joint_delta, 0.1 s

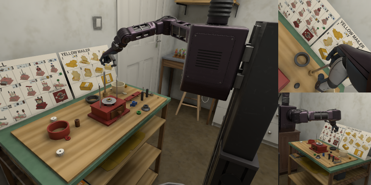R joints 101 42 -109 99 64 -57 64, 579 -135 237, -1 1 -100, 100 8 -1, 25, tips 13 13 90, 13 65 91, 5 37 62, -9 34 55, -18 33 50. Torso joints 721. Base. Camera 10 605 523, 40 -81 -43, -89 -46 5

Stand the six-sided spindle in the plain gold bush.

R501499500502499498502500t500500500i500500500m500500500r500500500l500500500 B513464519
